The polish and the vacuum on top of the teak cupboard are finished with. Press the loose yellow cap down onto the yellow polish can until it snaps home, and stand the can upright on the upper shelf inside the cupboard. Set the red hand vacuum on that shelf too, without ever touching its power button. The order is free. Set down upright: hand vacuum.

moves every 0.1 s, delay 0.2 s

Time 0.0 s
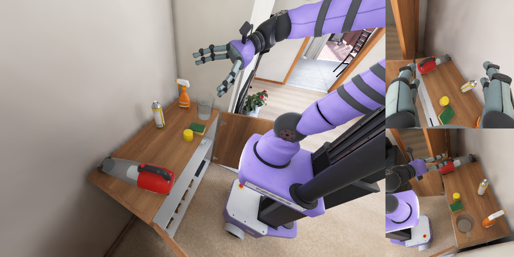C545 R517544355415545471453461579126t518426647i518574647m482574647r482426647e627503314

hold
R500502501t500506500i500494500m500494500r500506500
R499505502500500499500t500512500i500489500m500489500r500511500
R498509504499499498500t500511500i500489500m500489500r500511500
R498515506498499496500t500509499i500490499m500490499r500510499
R497521509498499495500t500506500i500489500m500489500r500511500
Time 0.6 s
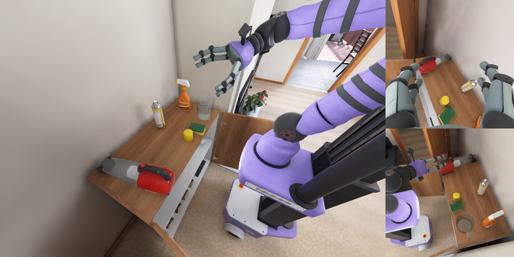C545 R516546355416546471452461579114t518435647i518565647m482565647r482435647e627503315

R496527511498499494500t500505500i500489500m500489500r500511500
R495533513497499492500t500505500i500488500m500488500r500512500
R494537515497499491500t500507500i500489500m500489500r500511500
R493540516497498491500t500508500i500496500m500496500r500504500
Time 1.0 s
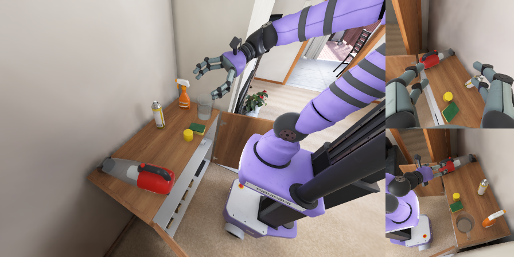C545 R515555359420550468448467579095t518443647i518554647m482554647r482446647e621500320

R494542516497498491500t500508500i500495500m500495500r500505500
R494542517498498491500t500509500i500497500m500497500r500503500
R494543517499498492500t500499500i500494500m500494500r500506500
R494543517499499492500t500504500i500487499m500487499r500513499
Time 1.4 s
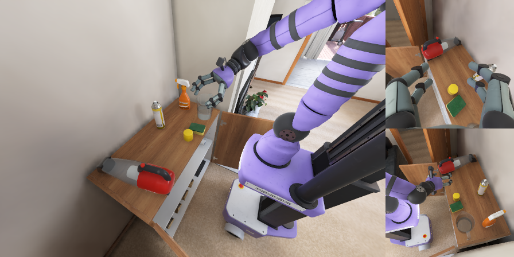C545 R513575366429560463442480579075t518453647i518544647m482544647r482456647e606496333

R495543517499499492500t500502500i500500499m500500499r500500499
R495543517500498493500t500505500i500498500m500498500r500502500
R495543517500498493500t500501499i500506500m500506500r500494500
R495542517500498493500t500501500
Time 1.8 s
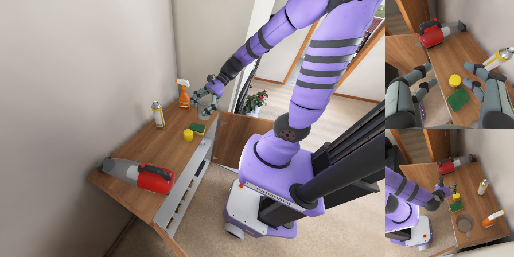C545 R511592373437566460438488578063t518457647i518536646m482536646r482464646e588496348

R495540516500498494500t500499500i500504500m500504500r500496500
R495538515501499494500
R496534513501499495500
R497528510501499496500
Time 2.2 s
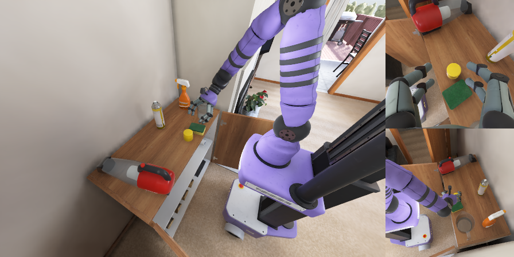C545 R509611380445572457434495575067t518458647i518541646m482541646r482459646e572502362

R498522509501499496500
R498515506
R499510504500500499500
R499505502500500499500
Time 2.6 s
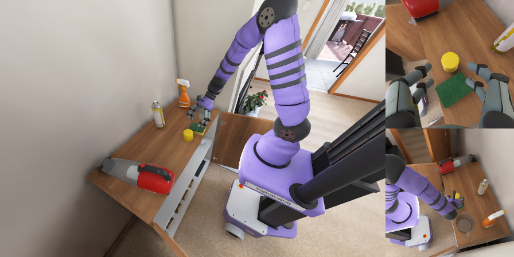C545 R507625386452576457433499574068t518458647i518542646m482542646r482458646e562509371

hold
hold
hold
R497501496
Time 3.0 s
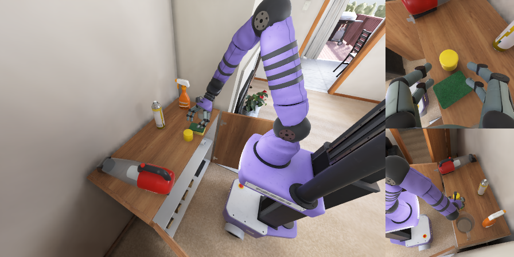C545 R507627386453577457433500574068t518458647i518542646m482542646r482458646e560511372

R493504492
R487508486
R482512483
R484516484
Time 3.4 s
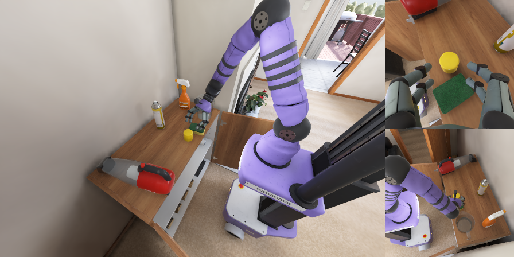C545 R505629384453577457433500574068t518458647i518542646m482542646r482458646e560511372

R488520486
R495521491
R498520497
R499514502
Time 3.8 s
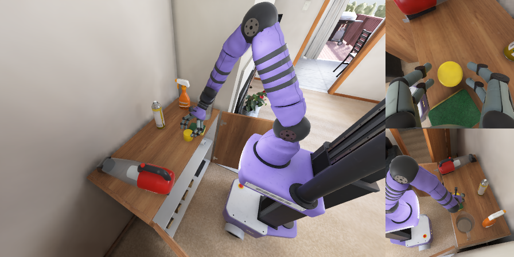C545 R498635378453577456432500573068t518458647i518542646m482542646r482458646e553515373

R500507502
R501502501
R500500500
R499500499
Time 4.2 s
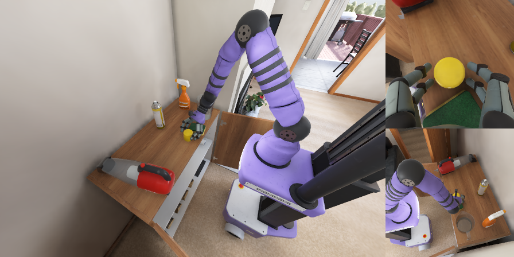C545 R498642378452577457433500574068t518458647i518542646m482542646r482458646e550519376

R499500498
Rt500503500i500497500m500497500r500503500
R499500499t500505500i500495500m500495500r500505500
R499500499t500505500
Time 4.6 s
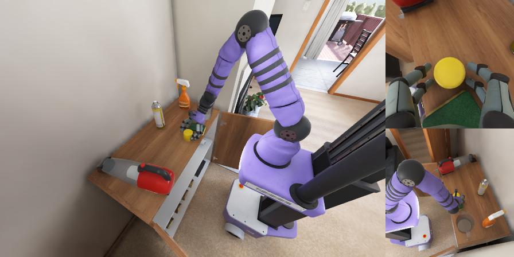C545 R498642377453577457433500574068t518458647i518542646m482542646r482458646e550519376

R499499499t500505500i500495500m500495500r500505500
Rt500505500i500495500m500495500r500505500
Rt500505500i500495500m500495500r500505500
Rt500505500i500495500m500495500r500505500
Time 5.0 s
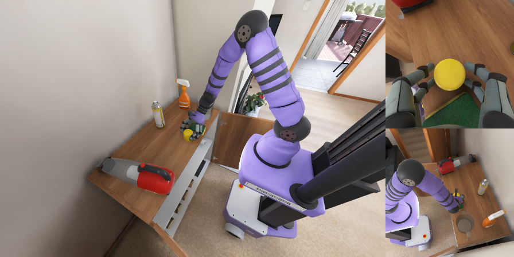C545 R497642377453577457433500574058t518463647i518537646m482537646r482463646e550519376

R501500500t500505500i500495500m500495500r500505500
Rt500505500i500495500m500501500r500499500
Rt500501500i500499500m500499500r500501500
Rt500505498i500493498m500491498r500509498
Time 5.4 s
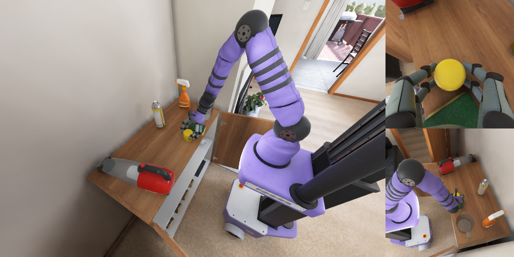C545 R497642377453577457433500574046t518470647i518531647m482533647r482467647e550519376

Rt500511497i500485496m500482496r500517496
Rt500515495i500479494m500478494r500521494
Rt500513497r500520495
hold
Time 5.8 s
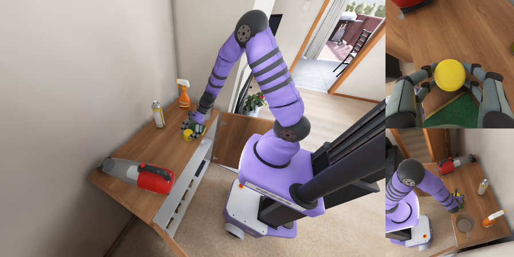C545 R497642377453577457433500574042t518471646i518530646m482532646r482469646e550519376

Ri500482495
R500499500t500512497
R500496500
R500492499
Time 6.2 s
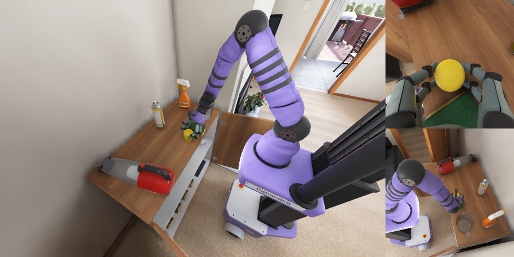C545 R497642377453577457433500574039t519473646i518528646m482530646r482470646e550519376

R498487497500502500500
R495482495500503500500
R491476495500506500500
R487472497500509500500
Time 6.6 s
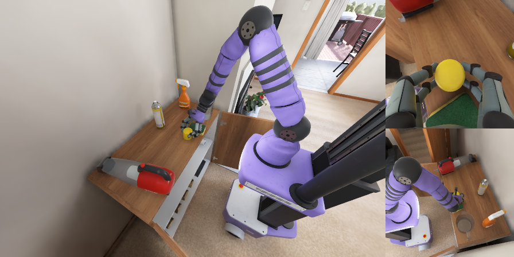C545 R496638376452577458434500575039t519473646i518528646m482530646r482470646e551517374

R483469502500512500500
R479467509500515499500
R479464517500517499500
R479461524501517500500
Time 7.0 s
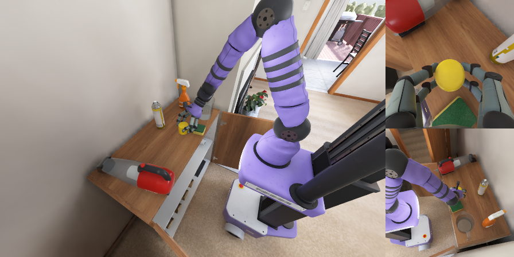C545 R490625377446577466447500585039t519473646i518528646m482530646r482470646e557510366

R480459527501517501500
R479459527500518500500
R480461526500518500500
R481463525500516500500
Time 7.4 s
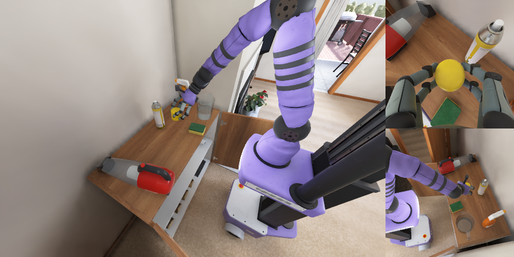C545 R482610386440577479467500594039t519473646i518528646m482530646r482470646e564504359

R484468522500514500500
R487474517500511500500
R491483511500508500500
R495490506500505501500
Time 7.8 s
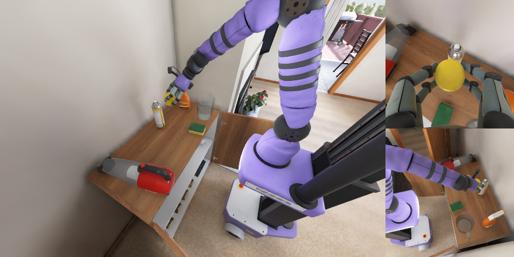C545 R473593399437578496493500600039t519473646i518528646m482530646r482470646e566502354

R498495503
R499498501
hold
hold
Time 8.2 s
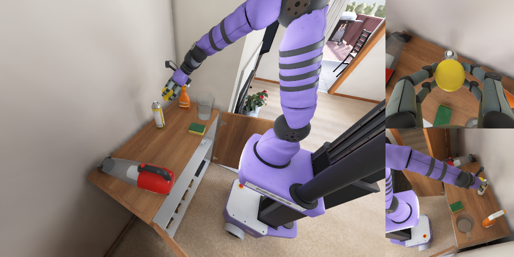C545 R471588401436577499499500600039t519473646i518528646m482530646r482470646e566502353

R496500500
R491501499
R482502499
R475502499
